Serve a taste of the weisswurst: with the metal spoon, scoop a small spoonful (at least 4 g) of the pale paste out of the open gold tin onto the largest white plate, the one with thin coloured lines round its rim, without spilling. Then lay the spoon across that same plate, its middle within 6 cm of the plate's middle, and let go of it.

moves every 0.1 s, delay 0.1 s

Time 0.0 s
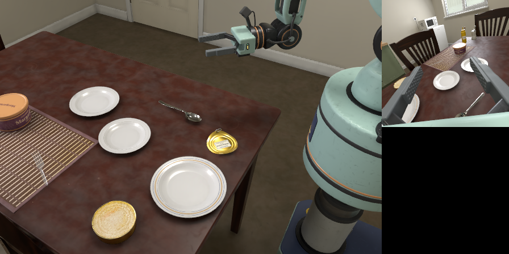C542 R507609453402507480481504598080e575511470

hold
R500500499501499501500
R499500499504497502500
R496501498508494504500
R493501496514490506500
R491502494518486509500
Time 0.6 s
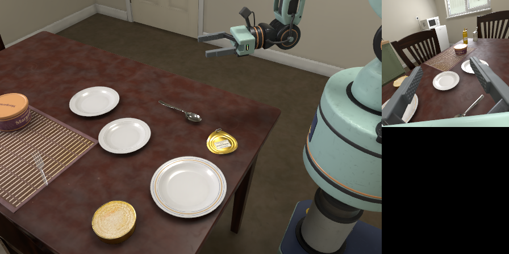C542 R507609453403506478478501598080e574512470

R491503494522484511500
R491504494524483513500
R491505493525482514500
R491505493524482515500
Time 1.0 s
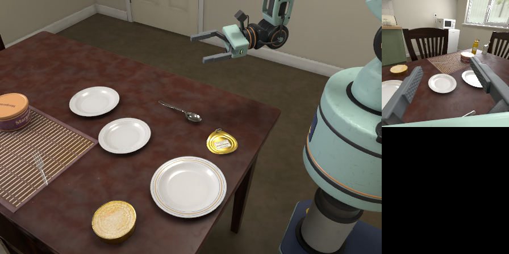C542 R503611451409502459461469587080e570516472

R492507494524482515500
R493508494523483516500
R493509494523483517500
R494509495522483518500
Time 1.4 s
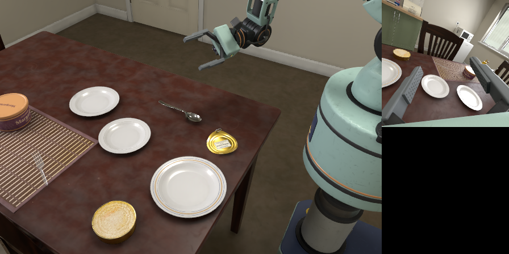C542 R500613448421500439453436561080e565521472

R495510495522482518500
R496511495521482519500
R496511496520483519500
R496512497519483520500
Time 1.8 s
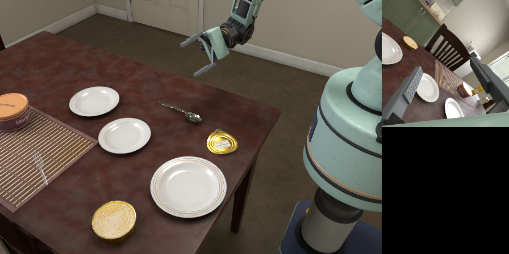C542 R498617446437503423461412528080e560527473

R496512497519482520500e486513496
R496513498519482521500e486514495
R497514499518482521500e487513496
R498515499517482522500e488514497
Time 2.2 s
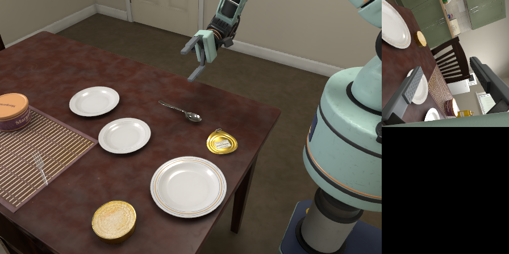C542 R496622445455510411484401498080e555532472

R498515500516481522464
R498515500516480522500
R498515501515480522500
R498516502514480522500
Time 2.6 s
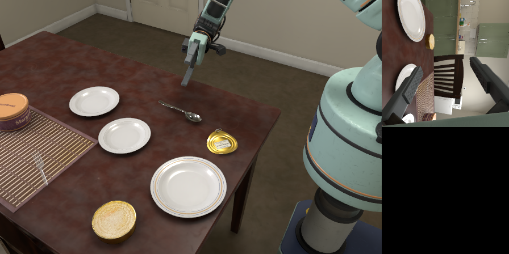C542 R495628445474519405516404476076e551537471

R498517502513480522500
R497517503513479522500
R497518503512478522500
R497518505512478522500e488512492
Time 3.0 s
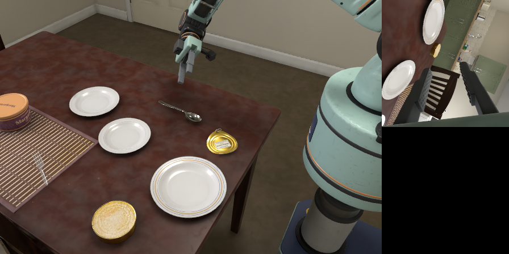C542 R494634446492531405550419469044e547542470

R498519506511477521500
R498518506511477521500
R497519506510476521500
R497519507509476520500
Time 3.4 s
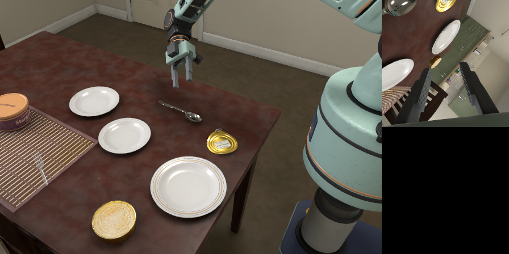C542 R493642448509545411579442479044e543547467

R496520508509475520500
R496520509508474519500
R496520509508473518500
R496520509508473517500e490510487
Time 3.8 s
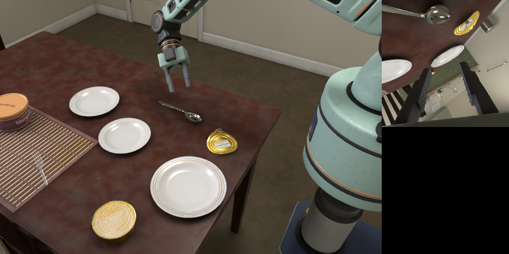C542 R492648451521557421593464499044e540551465

R496520509507474517500e491508486
R496518509506475515500
R495517509506476514500
R495516509505477512500
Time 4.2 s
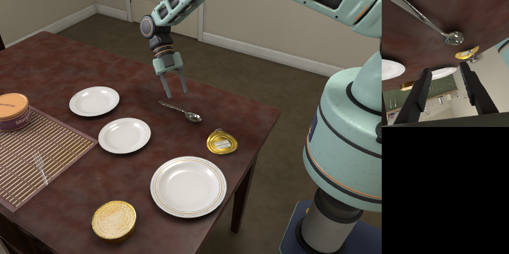C542 R490657455533572438593486534044e537555460

R496516509505478510500
R496515509505479509500
R496514508505479509500
R496513506504481508500
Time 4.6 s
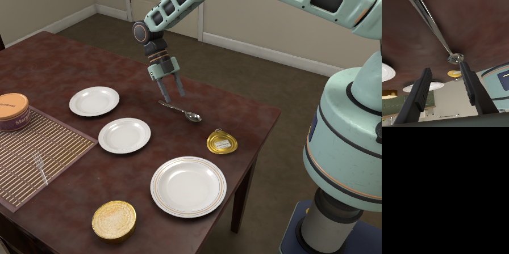C542 R488663459538580454580496559044e534558457

R497511506503484507500
R498508505502489505500
R499505503502493504500
R499502501501496502500
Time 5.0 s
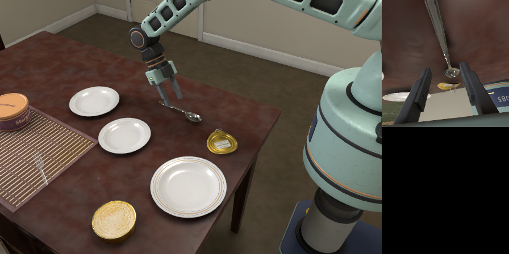C542 R487668461539585466566500575044e533558455

hold
R500500500
hold
hold
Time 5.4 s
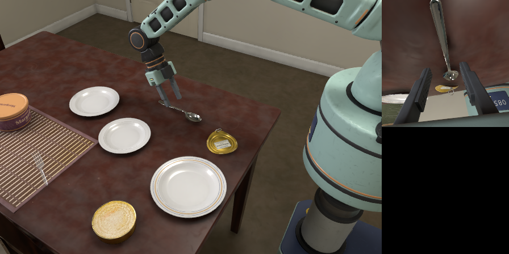C542 R487668461539586468563500578044e533558454

R500500500500500500476
R501502500e502500504
R502504500501501500500e502500506
R503505500e502501507
R503506500e502502506
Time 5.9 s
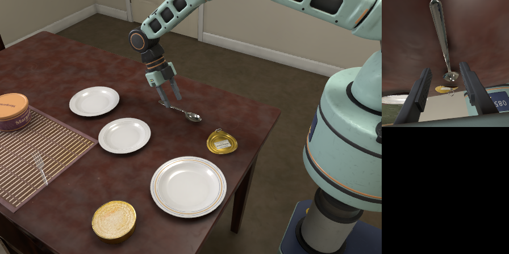C542 R487669461539587468563500577040e533559455

R503506500e502502506
R502505499500501500500
R502505499
R502506500
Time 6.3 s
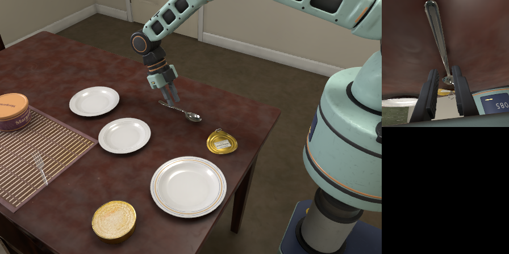C542 R488672461539587468564500577020e534559458

R503506500500501501500
R502505500
R502505500
R501506500
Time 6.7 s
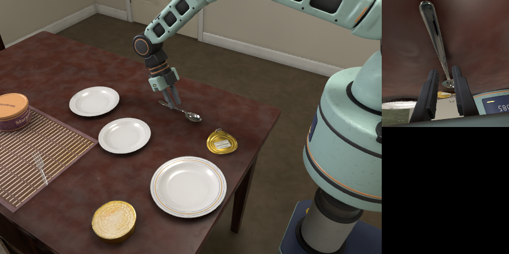C542 R489674461538587468565500576020e534560458

R500506500
R500505500
R500504500
R500504500
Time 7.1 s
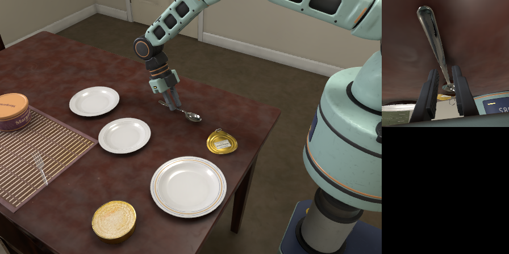C542 R489676461538587468565500576020e534562458

R500504500
R500504500
R500503500
R500503500
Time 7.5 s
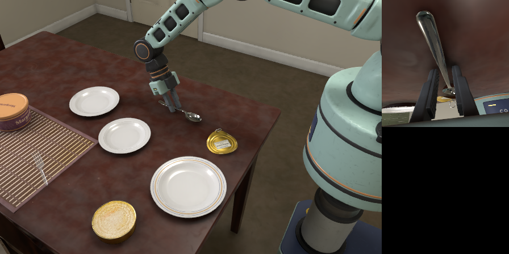C542 R489678461538587468565500576020e533563459

R500500500
hold
hold
hold
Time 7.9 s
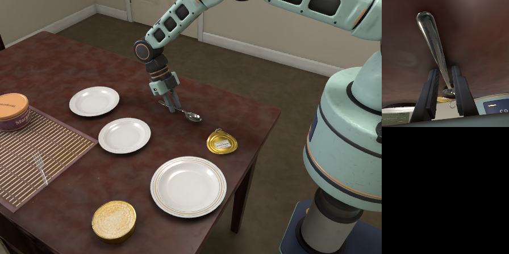C542 R489678461538587468565500576020e533563459

hold
hold
R500500500500500500480
hold
R500501500
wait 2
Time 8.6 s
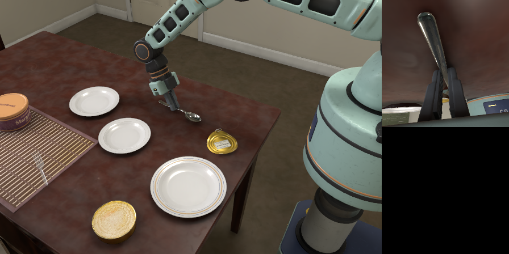C542 R489678461538587468565500576008e533563459

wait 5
R500493499501501501500
R499485497502502502500
R497473494503504503500
R496466490503507503500
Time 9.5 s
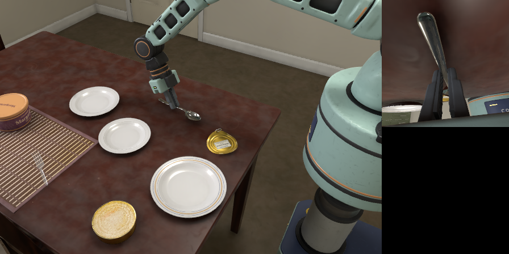C542 R489676461536588468566500575008e534560458

R494469485504511503500
R493476479504515502500
R492485474503518502500
R492490471503520501500
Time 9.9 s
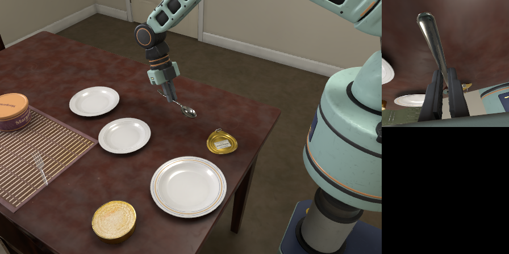C542 R486665454527591468577499563008e537548455

R493492470503520501500
R493492468503520501500e503480479
R493492467503520502500
R494491466503520502500
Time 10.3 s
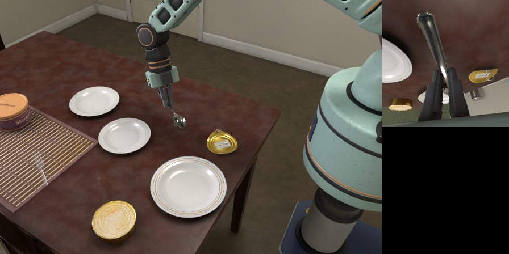C542 R483662443517593466591498541008e538540449

R494492465503520501500
R495492463503520501500
R495492462504520501500
R495493462505520501500
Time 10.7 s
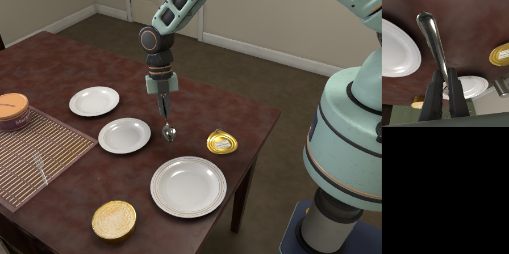C542 R481659429506594467599498515008e540533440

R495494461506520500500
R495496461506519499500e503489455
R496496460507519498500e503493450
R495497459508519498500
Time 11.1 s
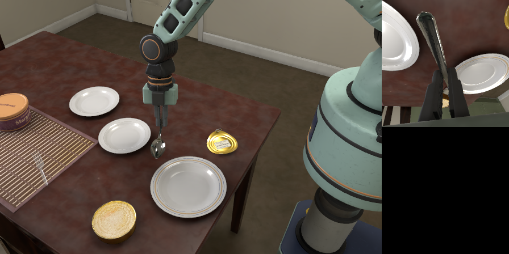C542 R479657414499596474599498489008e541528426

R495497458509518498500
R495498457510518497500
R494498456510518497500
R493498456509518497500
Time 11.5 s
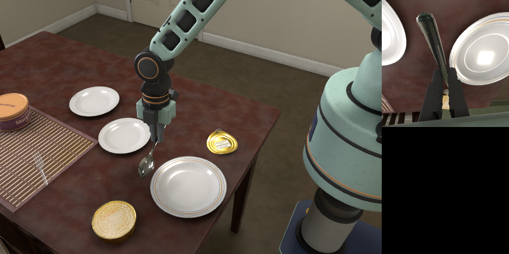C542 R477656400497599484595497467008e543527406

R494498459508517498500
R495499465507514498500
R496499474505510499500
R497499483503507499500
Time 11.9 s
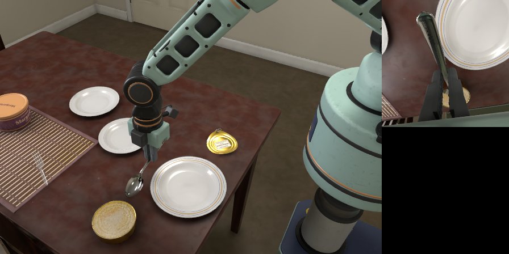C542 R475656383499600497584499446008e545532387

R498499492e502506488
Re501503493
hold
R500499500500500500500
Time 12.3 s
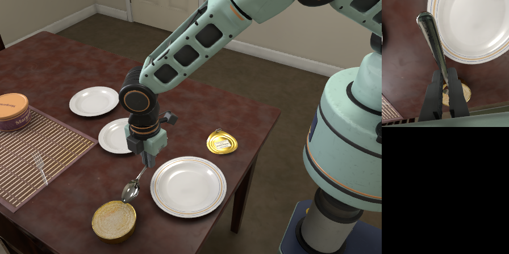C542 R474656380499600499581500442008e546534381

hold
hold
R498500501501498500500
R496501502501496499500
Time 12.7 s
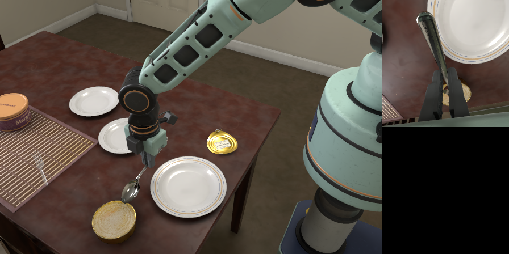C542 R474656380499600499582500442008e546534381

R492503503502492499500
R488504503503489498500
R485505502504487498500
R485506501504488498500
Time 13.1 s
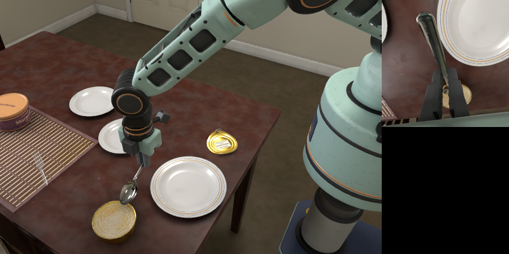C542 R470657381501600502588500452008e544537381

R488507498502491499500
R491509495501495500500
R493511491
R494512489
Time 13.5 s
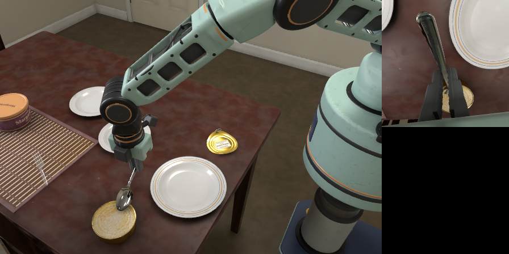C542 R466660380503600505592500461008e541544381

R496511488499499501500
R496510489
R496508490497500501500
R496507490496500501500
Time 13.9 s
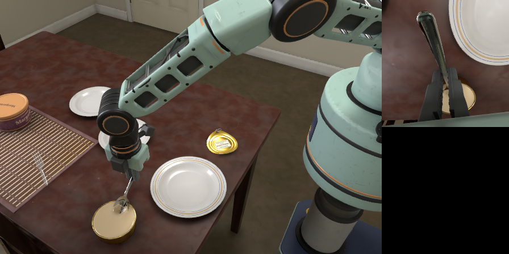C542 R464664376502600504593500462008e540549379

R496506491495500502500
R497506491495500503500
R497507490493500503500
R497507491492500503500
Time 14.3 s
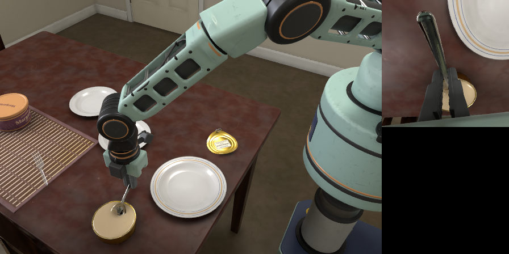C542 R463667373500600499592500462008e538550381

R496508492490500504500
R496508492489500505500
R497508493488500505500
R498508493488500505500
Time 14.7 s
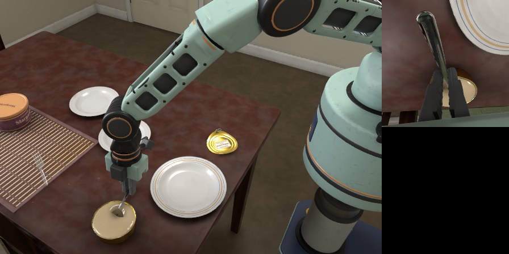C542 R461670369495599487592500462008e536550386

R499507495487500505500
R499506496486500506500
R499503498486500506500
R499500499487500506500e493499539
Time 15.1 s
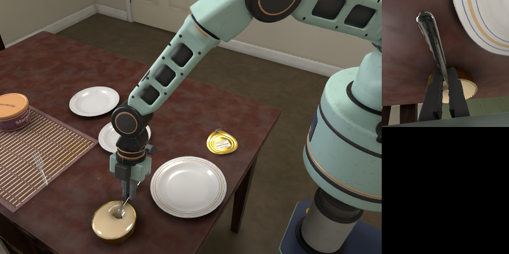C542 R460673367487594469592500462008e533549397

R500496500488500505500
R501493501490500504500
R501489502491500503500
R501486502493500502500
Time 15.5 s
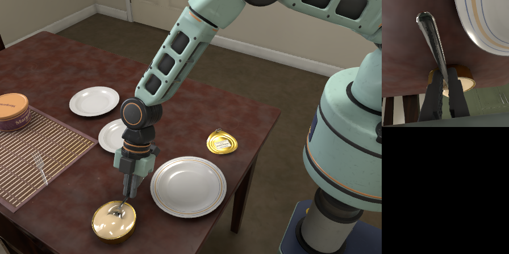C542 R460672367481588456592500462008e531548411

R503482505497500501500
R504479508500500500500
R504481508502500499500
R503486507502500499500
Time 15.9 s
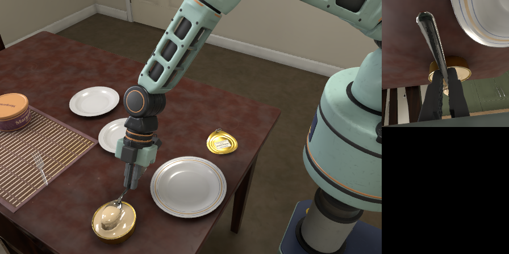C542 R461666369480586453592500462008e532544418

hold
hold
hold
hold
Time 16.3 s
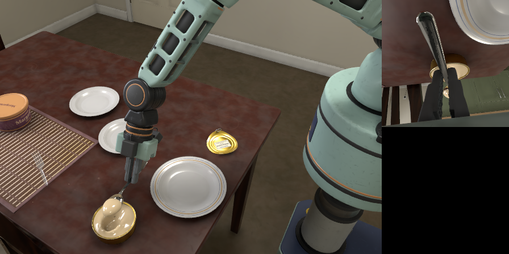C542 R462663371481587454592500462008e534541417

hold
hold
hold
hold
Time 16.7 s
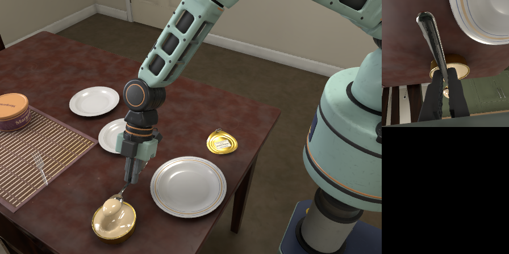C542 R462663371481587454592500462008e534541417

hold
hold
hold
hold
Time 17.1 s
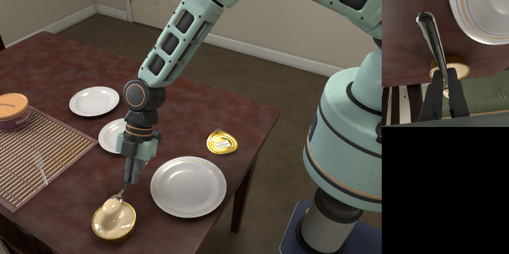C542 R462663370481587454592500462008e534541417

Re499501505
Re498503513
Re498504520
Re498505523
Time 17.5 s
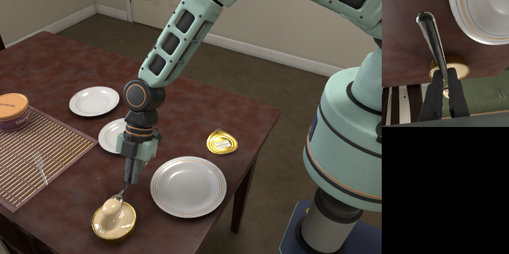C542 R462663371481587454592500462008e533541419

Re498506522
Re498507521
Re498508521
Re498508520
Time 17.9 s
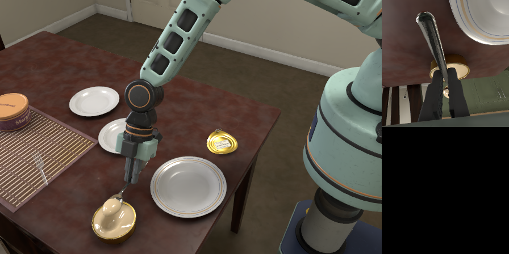C542 R462663371481587454592500462008e533543427

Re499508519
Re499509519
Re499510519
R501499501500499500500e499509517
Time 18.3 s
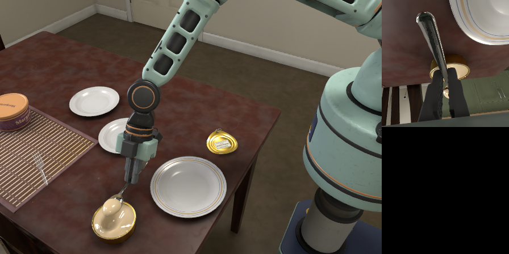C542 R462663370481587454592500462008e532546434

R502498504501498500500e500504511
R504497507503496500500e501499506
R507495513505493500500e503493503
R510494519508489500500e505489502
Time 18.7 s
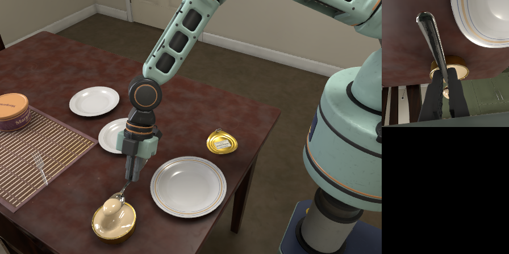C542 R463662372483588456594501465008e532548439

R511493525510486499500e506487501
R513491527512483499500
R513490528512482499500
R514490527512482500500
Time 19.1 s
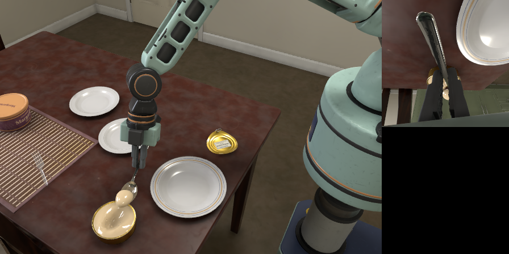C542 R466660380489593464598504481008e534543440

R513490526512482500500
R513490524513483500500
R513490521514483500500
R513489518514484500500
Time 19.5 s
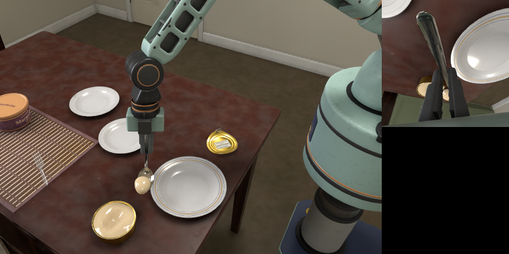C542 R472656391497598480600505508008e537537439

R512489515514486501500
R511489512515487503500
R511489508515489505500
R510488505516490506500
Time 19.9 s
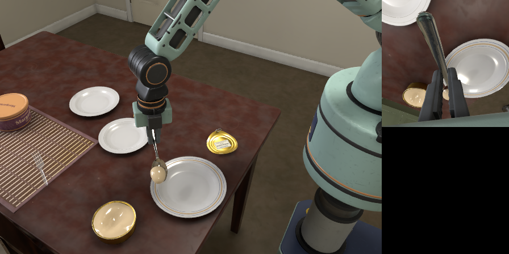C542 R476653397497600498596504527008e540530432

R509488502517492507500
R508488499517493508500
R508488495517494510500
R508488493518495511500
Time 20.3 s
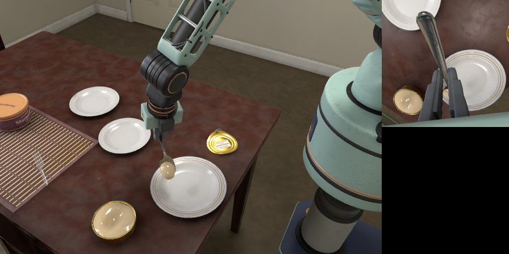C542 R480648398486597518592506538008e545522418

R509488491518496511500
R509489490518496512500
R510490490518496512500
R510490488518496512500
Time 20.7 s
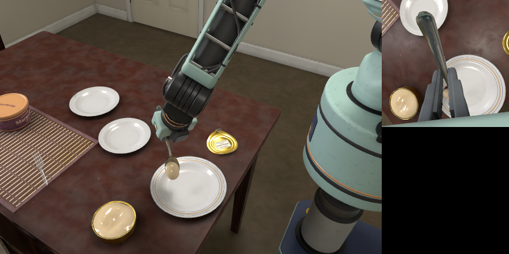C542 R483644395471587538588510546008e552517399

R511491487518496512500
R512493487518496512500
R513495487518496512500
R513496487518496512500
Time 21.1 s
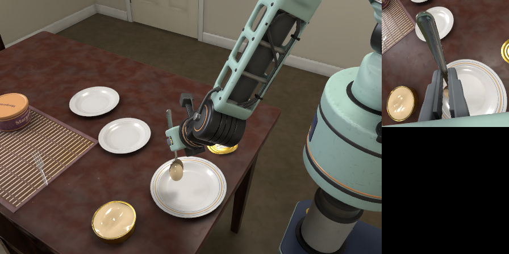C542 R487641390456571555584512553008e559518382

R513497487518496512500
R514498486518496512500
R515499486519496512500
R515501486518496512500e505530467
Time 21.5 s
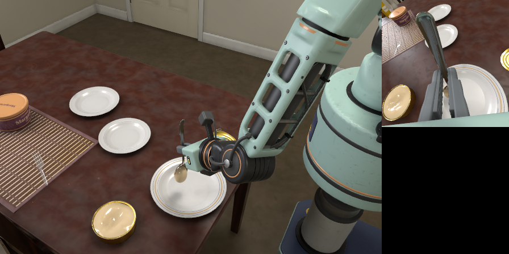C542 R491640386444551565580511559008e563525366

R515502487518496512500e497532476
R515503487518496512500e490535483
R515504486518496512500e487538486
R515506486518496512500e486541487
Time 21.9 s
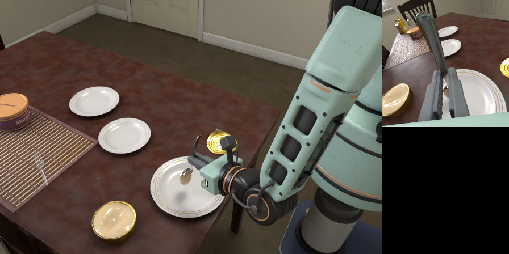C542 R497641380435525571575509566008e563537355

R515507488518496512500e486545488
R516508488518496512500e490547486
R514508489516496511500e493543488
R512507491514497509500e494538491
